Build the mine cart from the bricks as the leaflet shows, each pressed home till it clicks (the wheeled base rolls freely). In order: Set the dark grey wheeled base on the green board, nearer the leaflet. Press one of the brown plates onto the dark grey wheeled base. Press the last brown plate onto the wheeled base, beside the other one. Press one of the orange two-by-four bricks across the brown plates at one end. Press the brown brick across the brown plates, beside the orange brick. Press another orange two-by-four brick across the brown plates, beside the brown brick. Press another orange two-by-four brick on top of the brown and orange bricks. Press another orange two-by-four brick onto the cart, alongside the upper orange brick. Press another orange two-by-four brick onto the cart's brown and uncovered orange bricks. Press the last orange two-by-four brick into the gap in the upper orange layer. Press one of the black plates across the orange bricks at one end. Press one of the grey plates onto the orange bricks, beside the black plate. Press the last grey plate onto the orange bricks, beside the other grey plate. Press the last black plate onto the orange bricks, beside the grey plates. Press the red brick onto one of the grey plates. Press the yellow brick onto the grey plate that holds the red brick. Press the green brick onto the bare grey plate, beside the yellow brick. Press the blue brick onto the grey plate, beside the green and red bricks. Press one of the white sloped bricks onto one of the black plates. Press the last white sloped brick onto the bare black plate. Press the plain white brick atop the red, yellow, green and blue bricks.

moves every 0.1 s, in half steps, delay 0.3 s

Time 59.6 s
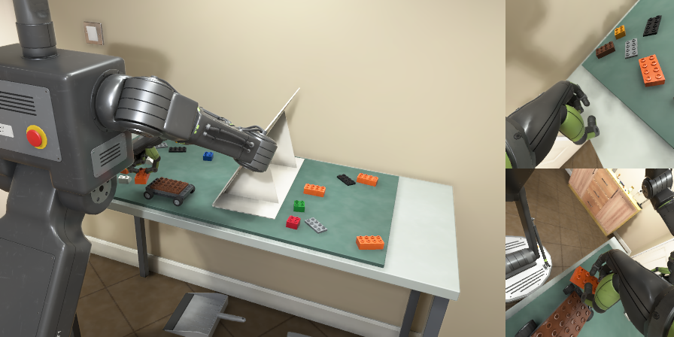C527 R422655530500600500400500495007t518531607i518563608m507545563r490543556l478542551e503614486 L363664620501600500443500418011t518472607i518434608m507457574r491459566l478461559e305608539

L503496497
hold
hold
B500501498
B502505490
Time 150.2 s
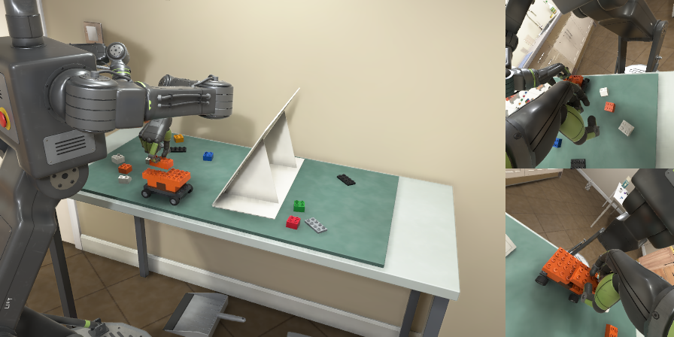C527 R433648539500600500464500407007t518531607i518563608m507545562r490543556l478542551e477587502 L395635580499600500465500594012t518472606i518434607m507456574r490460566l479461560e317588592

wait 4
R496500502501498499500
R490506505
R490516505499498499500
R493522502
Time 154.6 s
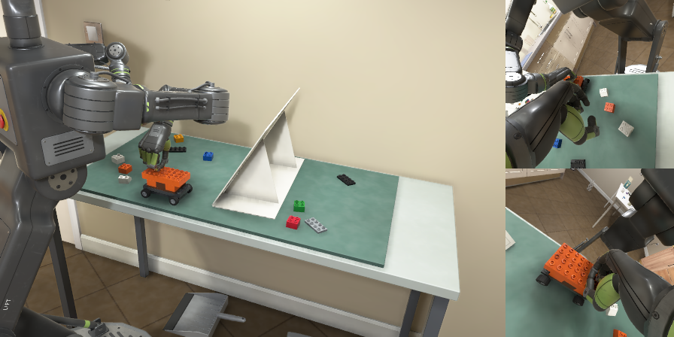C527 R433655538501600500465500406000t518540604i520552605m507543574r490540566l479539559e476591502 L395634580499600500465500594012t518472606i518434607m507456574r490460566l479461560e318589592

Rt501507497i501494498m500500497
Rm500500497r500500497
Rm500500497r500500497l501500497
Rm500500497
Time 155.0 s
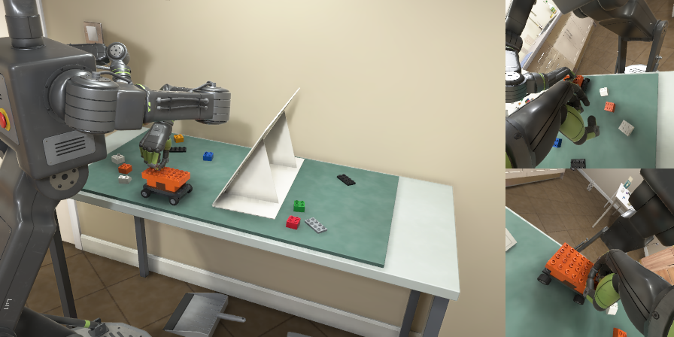C527 R434655539501600500465500406000t518541605i520552606m507543572r490540564l479539558e476591502 L395635580499600500465500594012t518472606i518434607m507456574r490460566l479461560e318589592

Ri501495498m500500497r500500497
R501502496l500500498
R503492494t501503498i500498499m500500499r500500499l500500499
R504480493t500495500i498506501m500500504r500500503l500500503
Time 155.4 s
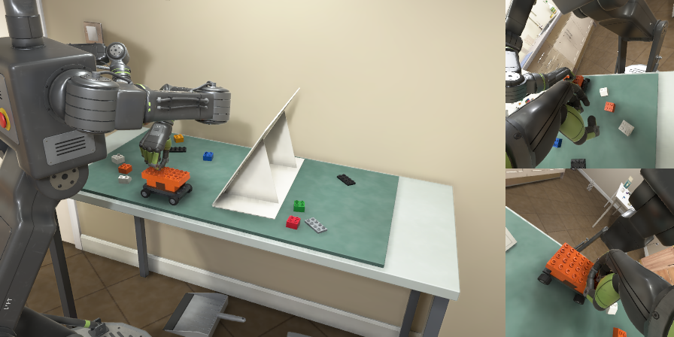C527 R434655539501600500465500406000t518541605i520551606m507543569r490540561l480539555e476591502 L395634580499600500465500594012t518472606i518434607m507456574r490460566l479461560e317589592

R516468480500504500500t500489502i498513502m499500506r500500504
R533462462500510500500t500489502i498513501m500500503l500499503e541472468
R552462445500514500500t500491503i499509501m500500502r500500502l500500502
R563466430500518500500t499496500m500500502r500500502l500500502
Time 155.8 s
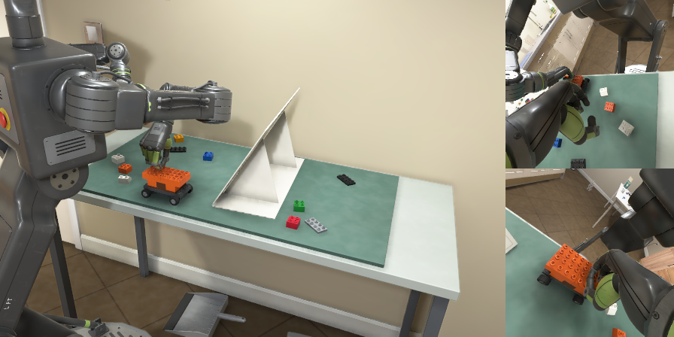C527 R434653538501600500465500406000t518540605i519552606m507543568r491540560l479539554e477590501 L395635580499600500465500594012t518472606i518434607m507456574r490460566l479461560e317589592

R568468424499520501500t500498499m500500503
R568468424499520501500r500500502l500500502
R568468424500520500500e549474404
R570470423500520500500e541474401
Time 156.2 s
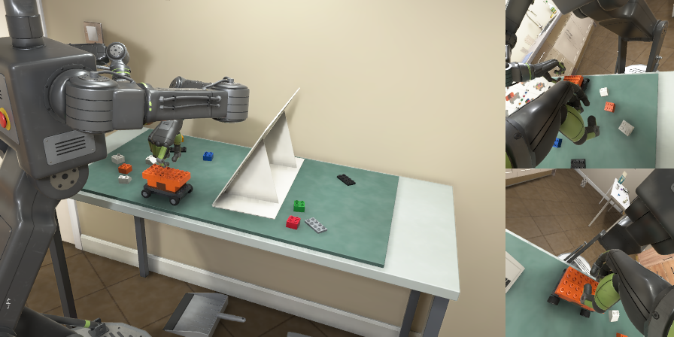C527 R444646528501600500456501410010t518529607i518565608m507543572r491540564l479539558e489585489 L395635580499600500465500594012t518472606i518434607m507456574r490460566l479461560e317589592

R570472423500520500500e531482400
R570474423499520499500e523482396
R570480420497522500500e515482396
R568490419499522501500
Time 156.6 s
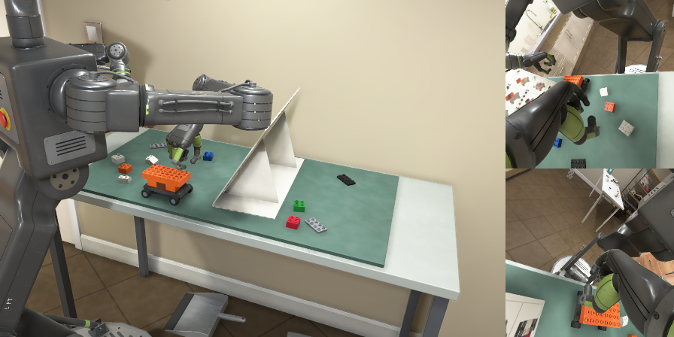C527 R460639511501600500442501418011t518528606i518566608m507543574r491540566l479539560e501580467 L395634580499600500465500594012t518472606i518434607m507456574r490460566l479461560e317589592

R567500417500524500500
R567508417499526499500
R565514416499526499500
R564518417500524500500
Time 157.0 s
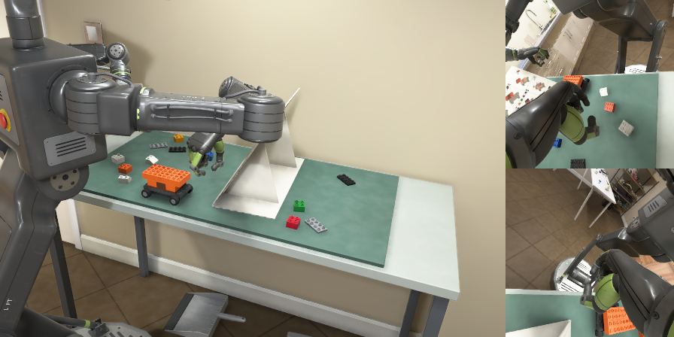C527 R477635492500600500428500430011t518528606i518566608m507543574r491540566l479539560e504577436 L395635580499600500465500594012t518472606i518434607m507456574r490460566l479461560e317589592

R558516423500524500500e478496427
R554514430499522499500e480492443
R545514443499518499500
R534514455499514499500
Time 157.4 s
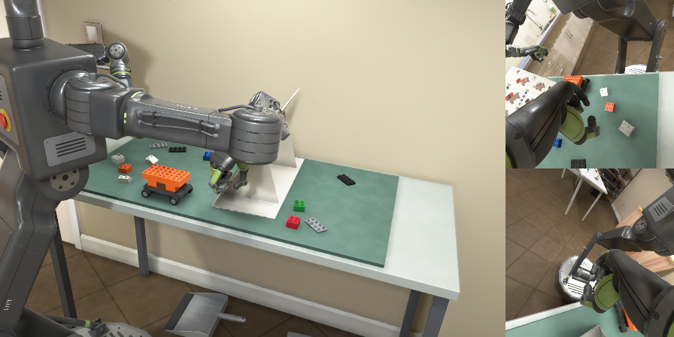C527 R490638476500600500417500444011t518528606i518566608m507543574r491540566l479539560e501578420 L395634580499600500465500594012t518472606i518434607m507456574r490460566l479461560e317589592

R523512470499508499500
R511510483500504500500
R503506494
R499502499
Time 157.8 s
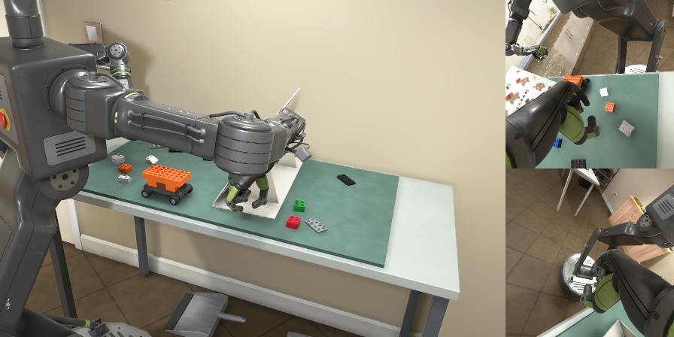C527 R501642463500600500410500457011t518528606i518566608m507543574r491540566l479539560e497577410 L395634580499600500465500594012t518472606i518434607m507456574r490460566l479461560e317589592

hold
hold
hold
hold
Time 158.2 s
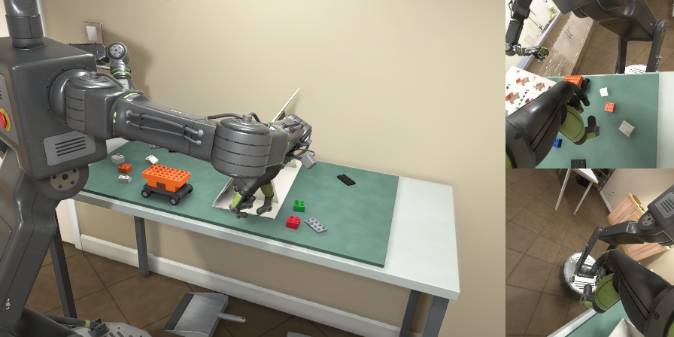C527 R503644461500600500409500458011t518528606i518566608m507543574r491540566l479539560e496577409 L395634580499600500465500594012t518472606i518434607m507456574r490460566l479461560e317589592

hold
R496496502
hold
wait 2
B500499502
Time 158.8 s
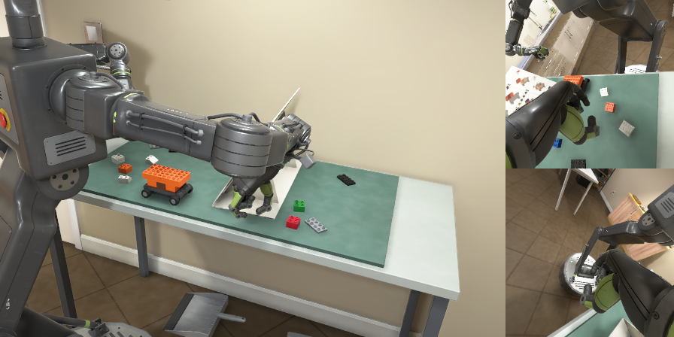C527 R502643461500600500409500458011t518528606i518566608m507543574r491540566l479539560e496577409 L395634580499600500465500594012t518472606i518434607m507456574r490460566l479461560e317589592

B501493508
B503485517
B504477528
B506469538
B508461547
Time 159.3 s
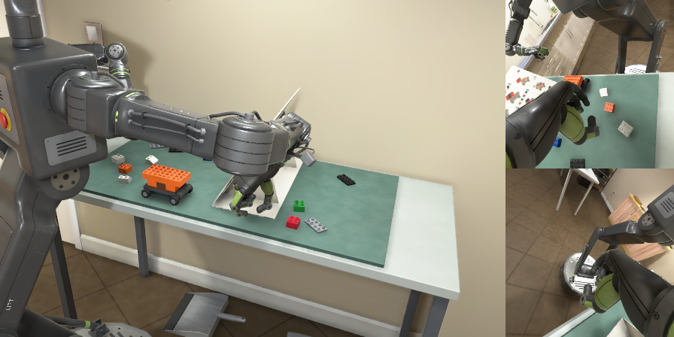C527 R504643463500600499410500456011t518528606i518566608m507543574r491540566l479539560e500577410 L394635579500600500462500593012t518472606i518434607m507456574r490460566l479461560e317589589

B510455555
R502500499 B511450561
B512446567
B513443571
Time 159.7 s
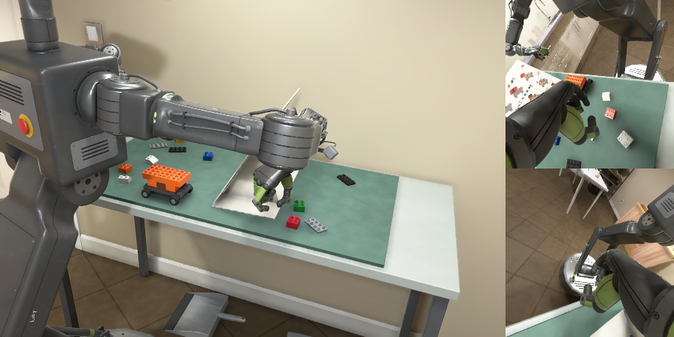C527 R520643472500600500417500444011t518528606i518566608m507543574r491540566l479539560e522577420 L395634571499600500450500586012t518472606i518434607m507456574r490460566l479461560e316589571

B514441573
B514440574
B514440575
B513442572
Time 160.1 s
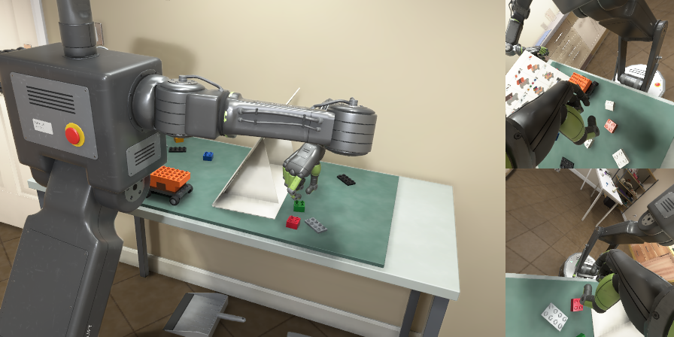C527 R540643490500600500431500427011t518528606i518566608m507543574r491540566l479539560e553577440 L396634561499600500432500574012t518472606i518434607m507456574r490460566l479461560e319589543

B513444569
B512448564
B510453559
B508459551
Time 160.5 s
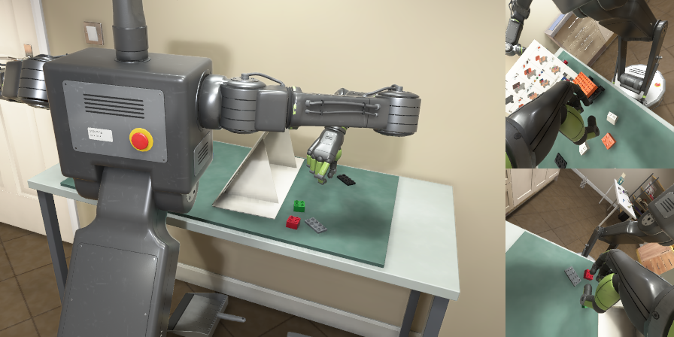C527 R556643513500600500449500414011t518528606i518566608m507543574r491540566l479539560e580577467 L401634550499600500418500557012t518472606i518434607m507456574r490460566l479461560e329589516

B507465543
B506472533
B504481524
B502489514
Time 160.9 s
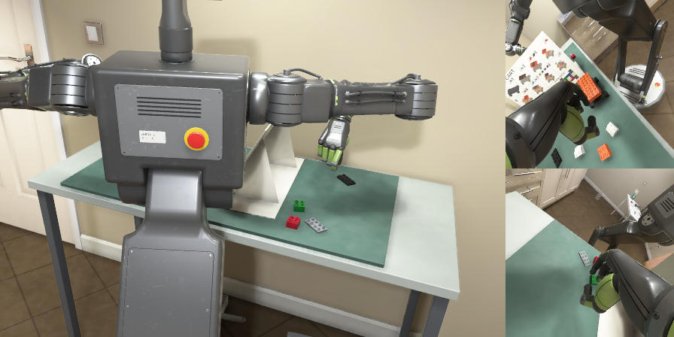C527 R564644532500600500464500407011t518528606i518566608m507543574r491540566l479539560e595577490 L405634543499600499410500543012t518472606i518434607m507456574r490460566l479461560e340589497

hold
hold
hold
hold
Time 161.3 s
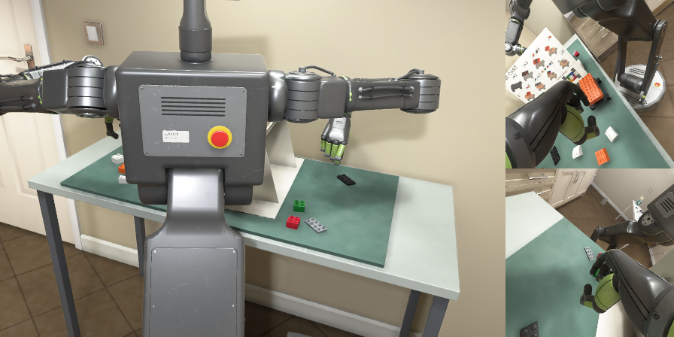C527 R566644538500600499468499405011t518528606i518566608m507543574r491540566l479539560e599577498 L406634541499600499408500538012t518472606i518434607m507456574r490460566l479461560e343589492

hold
hold
hold
hold
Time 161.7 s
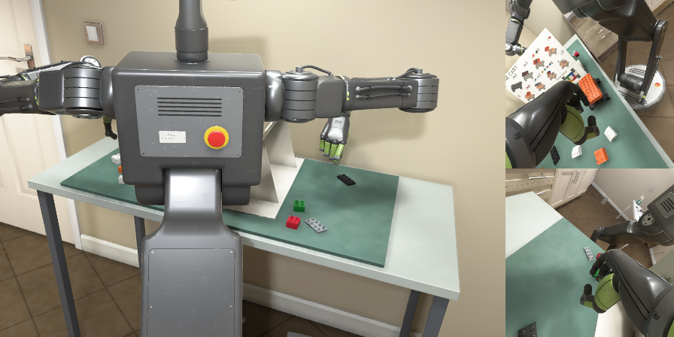C527 R566643537500600500468500405011t518528606i518566608m507543574r491540566l479539560e599577497 L406634541500600499408500538012t518472606i518434607m507456574r490460566l479461560e343589493

hold
R502502502500504500500
R506506508502508500500
R510512516502514502500
R514516522504520502500
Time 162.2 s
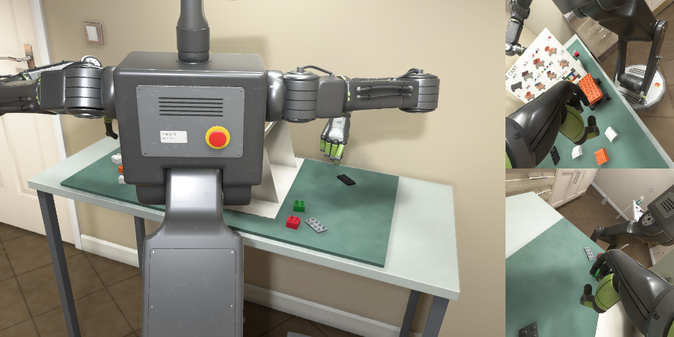C527 R566643537500600500468500405011t518528606i518566608m507543574r491540566l479539560e599577497 L406634541499600499408500538012t518472606i518434607m507456574r490460566l479461560e343589493

R518522530504526502500
R522526534504530502500
R524528536506534502500
R522528536506534504500
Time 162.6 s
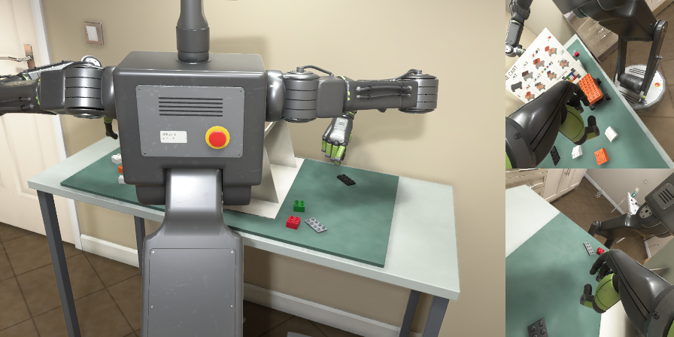C527 R568647542499600501456501410011t518528606i518566608m507543574r491540566l479539560e599578499 L406634541499600499408500538012t518472606i518434607m507456574r490460566l479461560e343589493

R522528538506534504500
R524528538506534504500
R524528536506534504500
R522528536506532504500
